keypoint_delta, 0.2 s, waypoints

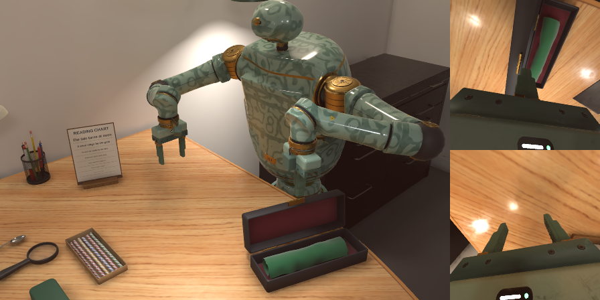R -198 722 1323, 0 100 0, -78 0 -62, 72. L 177 640 972, -1 100 -1, 36 0 -93, 0. Base. Camera 1584, -1 47 88, 100 3 0

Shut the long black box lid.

R500500500 L484503541500500501500500501 B500500500
